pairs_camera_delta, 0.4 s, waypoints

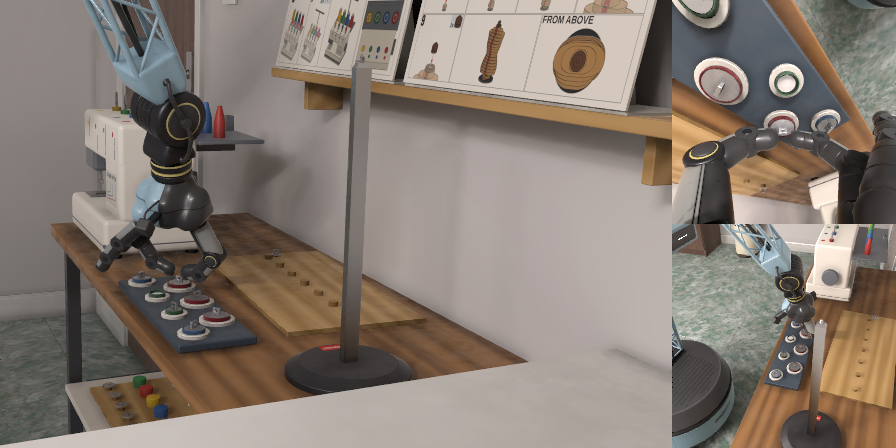R -247 78 1418, -4 85 52, -94 -21 27, 11, tips 0 -19 158, 30 116 164, 0 16 160, -30 117 163. Camera 418, 4 -98 -21

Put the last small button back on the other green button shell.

position x=+21 y=-25 z=+25 rotation rx=-1.5 ry=+8.5 rz=+3.2 grip=+1 thumb thumb_x=+0 thumb_y=+0 thumb_z=+0 index index_x=+0 index_y=+8 index_z=-7 middle middle_x=+0 middle_y=+1 middle_z=+0 ring ring_x=+0 ring_y=+7 ring_z=-6
